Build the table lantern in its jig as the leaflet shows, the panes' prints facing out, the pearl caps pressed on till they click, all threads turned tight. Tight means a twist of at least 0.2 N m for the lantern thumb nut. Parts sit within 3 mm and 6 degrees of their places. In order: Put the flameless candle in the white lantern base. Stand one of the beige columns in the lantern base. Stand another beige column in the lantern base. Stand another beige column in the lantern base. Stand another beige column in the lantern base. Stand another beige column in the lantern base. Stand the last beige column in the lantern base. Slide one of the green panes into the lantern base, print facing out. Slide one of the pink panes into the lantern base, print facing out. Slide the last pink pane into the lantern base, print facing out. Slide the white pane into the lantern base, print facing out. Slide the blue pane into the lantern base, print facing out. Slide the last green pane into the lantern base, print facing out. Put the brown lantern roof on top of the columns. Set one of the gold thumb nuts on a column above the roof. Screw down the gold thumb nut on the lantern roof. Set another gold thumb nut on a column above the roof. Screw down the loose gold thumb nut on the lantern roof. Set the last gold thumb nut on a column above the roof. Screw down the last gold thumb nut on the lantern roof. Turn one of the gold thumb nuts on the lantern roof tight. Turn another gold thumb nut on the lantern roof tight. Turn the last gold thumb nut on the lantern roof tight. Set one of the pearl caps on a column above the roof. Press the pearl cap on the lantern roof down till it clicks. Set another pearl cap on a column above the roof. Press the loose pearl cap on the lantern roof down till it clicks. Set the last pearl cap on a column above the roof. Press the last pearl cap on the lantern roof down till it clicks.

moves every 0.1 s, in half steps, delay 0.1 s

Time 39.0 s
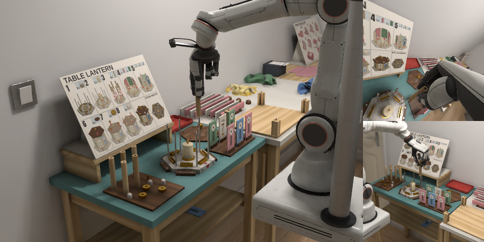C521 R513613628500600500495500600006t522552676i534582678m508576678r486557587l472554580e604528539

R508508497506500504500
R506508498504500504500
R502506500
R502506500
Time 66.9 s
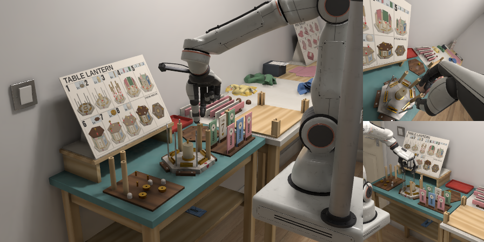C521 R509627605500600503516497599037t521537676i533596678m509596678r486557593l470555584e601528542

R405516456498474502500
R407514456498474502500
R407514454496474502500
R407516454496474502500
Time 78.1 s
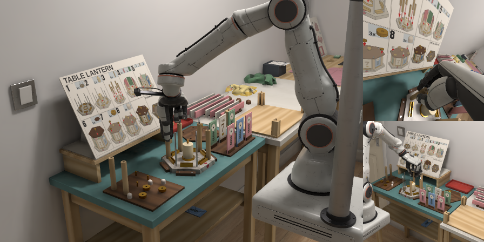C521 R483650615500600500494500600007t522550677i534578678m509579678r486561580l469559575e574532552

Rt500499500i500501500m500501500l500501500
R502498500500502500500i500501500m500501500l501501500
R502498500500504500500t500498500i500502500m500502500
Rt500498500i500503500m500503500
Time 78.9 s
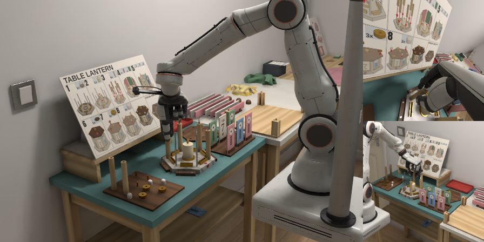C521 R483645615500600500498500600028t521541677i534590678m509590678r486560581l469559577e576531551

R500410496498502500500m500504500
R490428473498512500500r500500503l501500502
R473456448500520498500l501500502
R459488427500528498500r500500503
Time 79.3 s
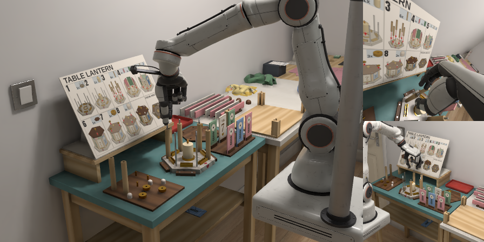C521 R482630613499600499501501600038t521537677i534596678m509597678r486558587l469557581e579530549

R454514415500534498500r500500503l500499502
R452524411498536498500r500500503
R452526411498536498500r500500503
R452524411498536500500r500499502l501499501
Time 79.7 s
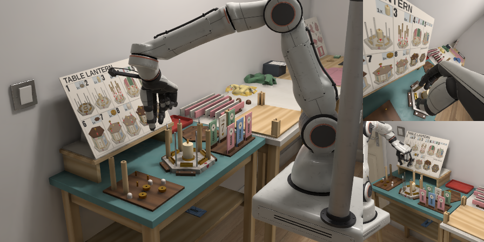C521 R471631594500600501529499596038t521537677i534596678m509597678r486558592l469556584e562536547

R452526411498536500500
R452524411498536500500
R452524413498536500500
R454524415498534500500
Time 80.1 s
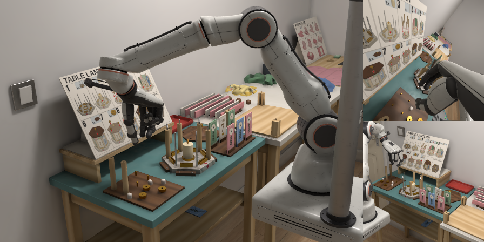C521 R460636574500600501554499584038t521537677i534596678m509597678r486557593l470555584e544547542

R459524419498532500500
R468518436498526500500
R479512456498518502500
R489508479
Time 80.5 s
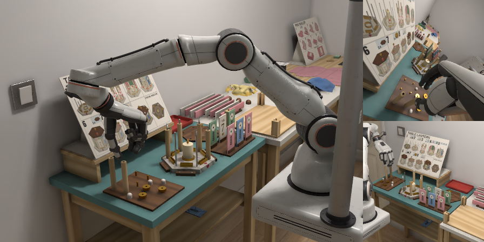C521 R451640559501600502572498570038t521537677i534596678m509597678r486557593l470555584e532559537

hold
hold
R502498500498500500500
hold
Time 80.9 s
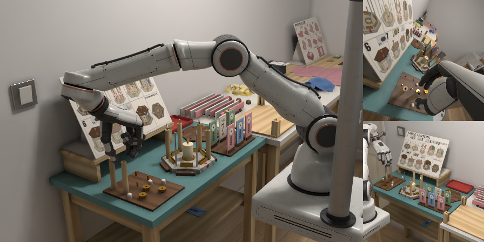C521 R450641557500600501573499568038t521537677i534596678m509597678r486557593l470555584e531560537

hold
hold
hold
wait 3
R504514500t500503500i500497500m500498500
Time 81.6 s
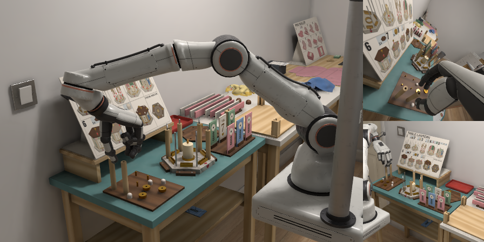C521 R450641557501600501573499568038t521537677i534596678m509597678r486557593l470555584e531560537

R504530500500498500500t500506500i500494500m500495500
R502538500m500495500
R502536500500496502500t500505500i500494500m500495500
R504532500t500504500i500494500m500495500
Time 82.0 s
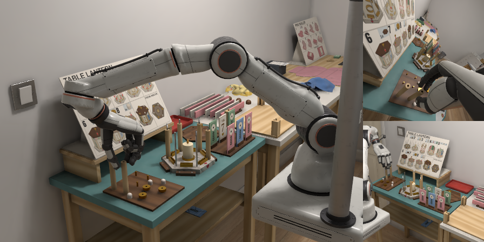C521 R450649557501600501572499570026t521543677i534590678m509591678r486557593l470555584e530561537

R504524500t500504500i500494500m500495500
R502512500t500505500i500494500m500495500
Rt500505500i500494500m500495500
R504498502500502500500t500505500i500494500m500495500
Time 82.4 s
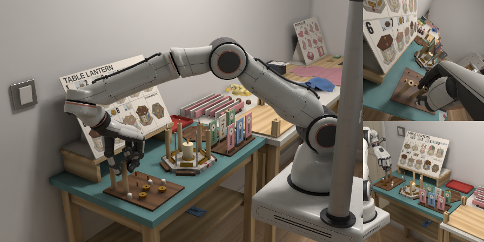C521 R450652557500600501571499570015t522548677i534583678m509586678r486557593l470555584e530561537

Rt500505500i500494500m500495500
R502498500500502500500t499500500m500495500
R502498500500504500500t500503499i499497499m500499499
R502498500t500507497i499497498m500499498r500500499l500500499
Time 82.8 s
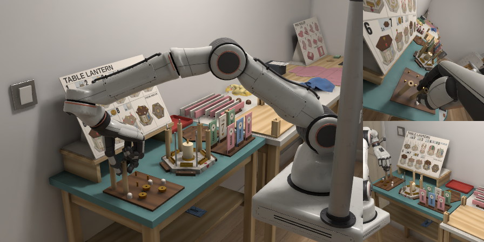C521 R450652557500600501573499568009t521549677i534577679m509580678r486557593l470555584e530562537

Rt501512496i499496498m500498498r500500496l501500496
Rt502512497i499495498m500496498l501501496
Rt502510497r500500496l501501496
Rr500500497l502499499
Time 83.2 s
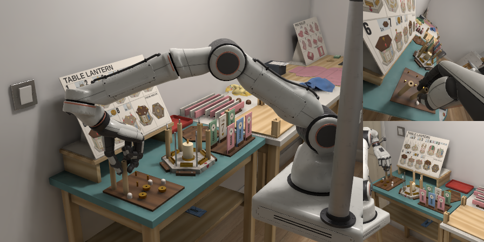C521 R450652557501600501573499568007t521552676i534578678m509582678r486557589l470556580e529562537

hold
Rl502499500
Rl502499500
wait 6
R506468500
R512438507
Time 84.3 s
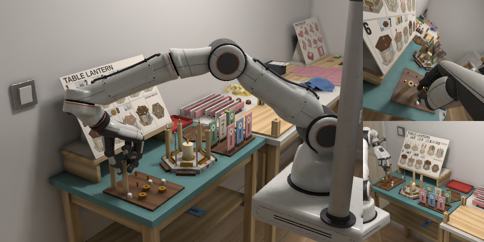C521 R451652557501600501573499568007t521552676i534578678m509582678r487556588l472554580e530562537

R540430525
R571442547
R584446556
R586446558
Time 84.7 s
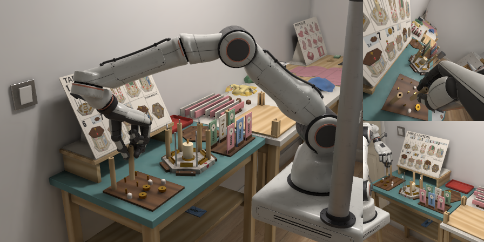C521 R461638564500600500573500568006t521552676i534578678m509582678r487556588l472554580e543548541

R586448558
R588448558
R588448558
R588446558
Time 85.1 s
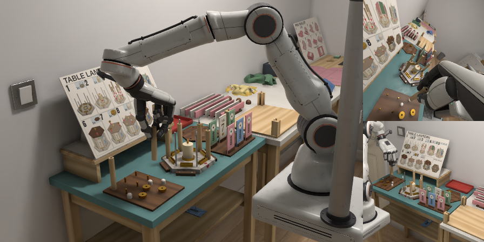C521 R476629574499600500573501568006t521552676i534578678m509582678r487556588l472554580e557539544

R586448558
R586448556
R586448558
R583454554
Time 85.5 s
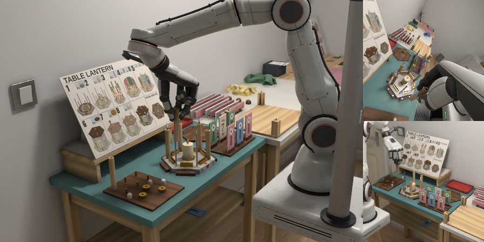C521 R497616588499600500573501568006t521552676i534578678m509582678r487556588l472554580e580530546

R563478542
R540500527
R519506513
hold
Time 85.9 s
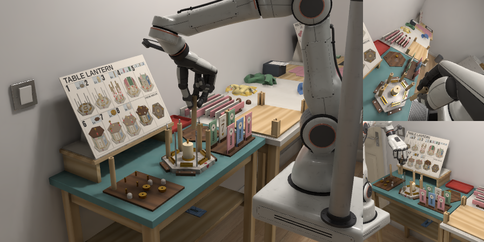C521 R509612596500600500573501568006t521552676i534578678m509582678r487556588l472554580e587529545

hold
hold
hold
hold
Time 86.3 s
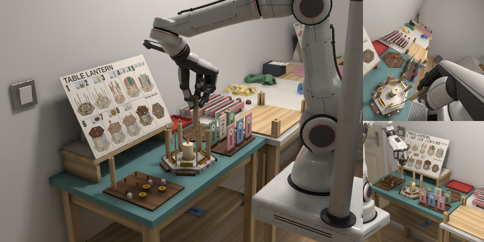C521 R509612596500600501573499568006t521552676i534578678m509582678r487556588l472554580e587529545

R500500502
hold
R502500500
hold
hold
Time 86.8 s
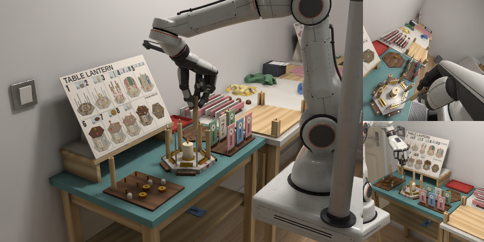C521 R509613596501600500573499568006t521552676i534578678m509582678r487556588l472554580e587529545

hold
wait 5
R500504502502500498500
R498508502504500496500
R498508500502500496500
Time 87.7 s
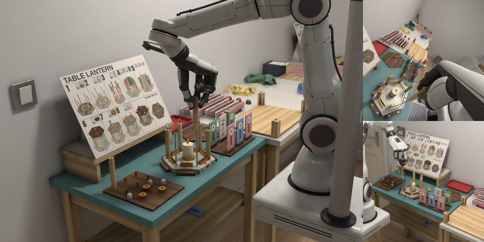C521 R509614596502600502573497568006t521552676i534578678m509582678r487556588l472554580e585529546

R500506500502500496500
R502506500
R502506500
R504508500
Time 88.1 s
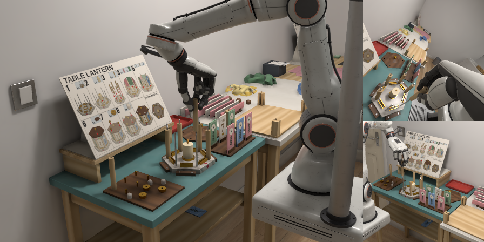C521 R508615596504600503573495568006t521552676i534578678m509582678r487556588l472554580e584529546

R504510500
R502508500
hold
hold
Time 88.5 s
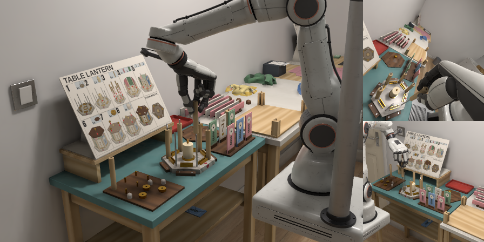C521 R508617596504600503573495568006t521552676i534578678m509582678r487556588l472554580e583529546

hold
R502522502
R502546502
R502566500
R502576500
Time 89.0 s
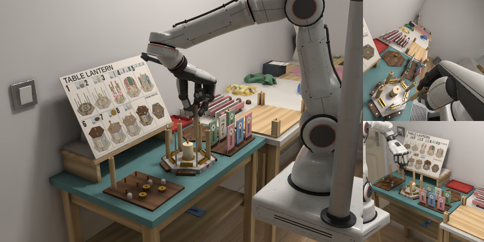C521 R509622596504600503573495568006t521552676i534578678m509582678r487556588l472554580e582530546

R502582500
R502580500
R502568500
R502554500
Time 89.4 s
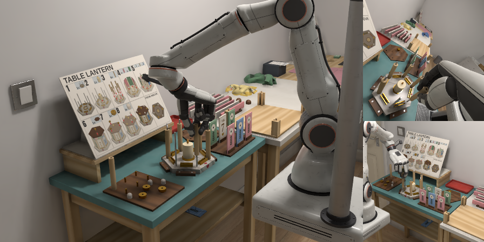C521 R509640596504600503573495568006t521552676i534578678m509582678r487556588l472554580e575531548

R502536500
R502522500
R502508500
R502502500
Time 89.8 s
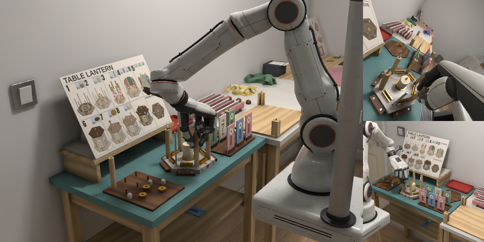C521 R509649596504600503573495568006t521552676i534578678m509582678r487556588l472554580e571533549

hold
hold
Rt501505499i499497499m500498499l500500501
R502498500500502502500t500501500i500499500m500499500l500500501
Rt500499500i500501500m500501500l501500500
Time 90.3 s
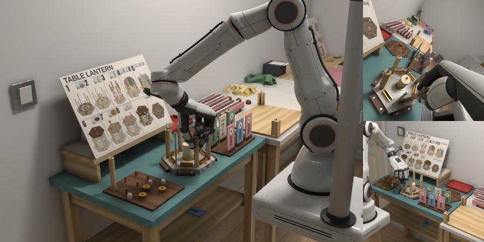C521 R509650596503600503573496568008t521552676i534579679m509582678r487556588l471554580e572533549

R502498500500504500500t500498500i500502500m500502500l501500500
Rt500498500i500502500m500502500
R500494500500502500500t500497500i500503500m500503500
R502468500t500492500i500511500m500508500r500500502l500500502
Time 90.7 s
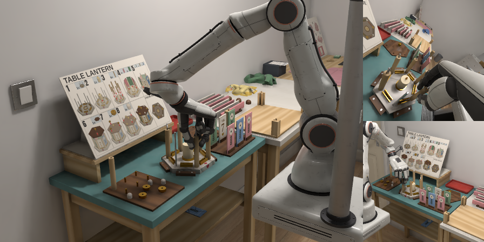C521 R509649596503600503575496566013t521549676i534581679m509585678r487557587l471554580e571533549

R502438500t501487500i499515499m500512500r500500503
R502414500t501490500m500509500l499501503
R496404498r499500503
R467432484r499500503
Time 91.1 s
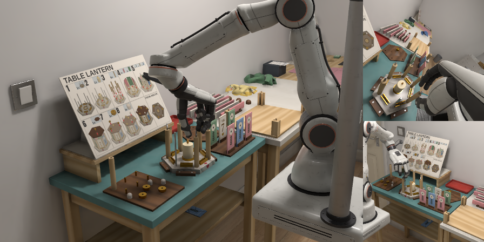C521 R508632596503600503575496566037t521537676i533596678m509596678r486557591l470555583e578530547

R432468469498500500500l500501502
R408500460r500501502
R403516455498498500500
R401524453
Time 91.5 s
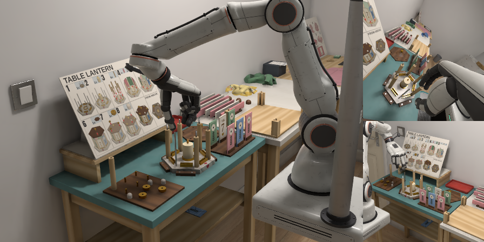C521 R490629588504600502575496566038t521537676i533596678m509596678r486557594l470556585e564535547

R401522453498498504500
R401522453
R403522455
R401522455498496504500
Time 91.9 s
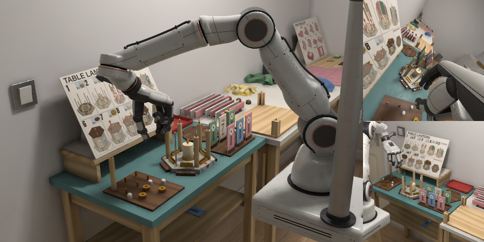C521 R468634578503600502575496566038t521537676i533596678m509596678r486557594l470556585e545546545

R403522455
R409520458498498506500
R416520460498498506500
R428516467
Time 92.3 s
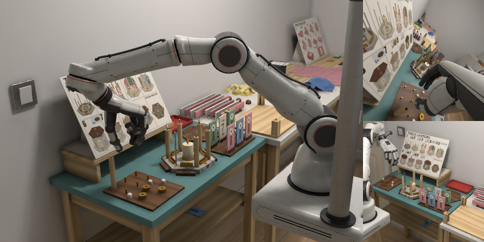C521 R450638570502600501574497567038t521537676i533596678m509596678r486557594l470556585e532559543

R444512474
R465506484
hold
hold
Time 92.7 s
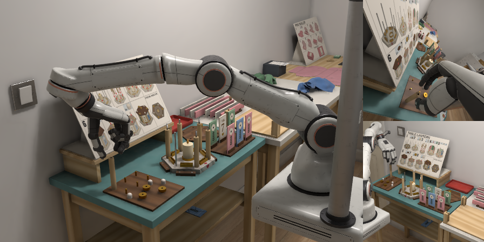C521 R439641565502600501574498568038t521537676i533596678m509596678r486557594l470556585e521575540

hold
hold
hold
hold
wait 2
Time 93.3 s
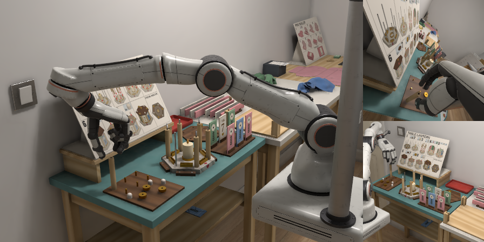C521 R439641565501600501573499568038t521537676i533596678m509596678r486557594l470556585e522574541

hold
R502502500i500501500m500499500
R502516500500498502500t500504500i500496500m500495500
R502530500500496502500i500496500
R504534500500496500500t500504500m500495500
R504534500500496500500t500503500i500496500m500495500
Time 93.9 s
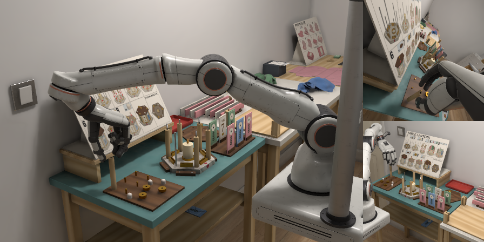C521 R439645565500600501572499569031t522540676i533593678m509592678r486557594l470556585e522574540

R502532500t500503500m500495500
R502528500500496502500t500503500i500496500m500495500
R504514500500498500500t500503500i500496500m500495500
R504502500500502500500t499503500i500496500m500495500
